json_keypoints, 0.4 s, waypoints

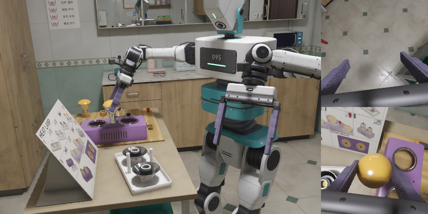R 485 -341 211, 44 -19 -88, -40 -92 0, 78. L 491 403 269, 47 18 -86, 35 -94 0, 128. Base. Camera 1114 874 625, -57 -76 -30, -79 61 -4
{"right": {"points": [432.0, -317.9, 316.6, 504.1, -296.0, 211.2, 465.0, -385.9, 211.3]}, "left": {"points": [433.6, 381.3, 372.7, 516.5, 333.5, 269.2, 464.6, 472.1, 269.4]}, "base": [0.0, 0.0, 0.000]}

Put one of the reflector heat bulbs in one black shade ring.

{"right": {"points": [450.0, -198.5, 297.8, 508.3, -152.9, 192.7, 506.7, -245.1, 192.3]}, "left": {"points": [433.5, 381.3, 372.8, 516.4, 333.4, 269.3, 464.5, 472.0, 269.4]}}
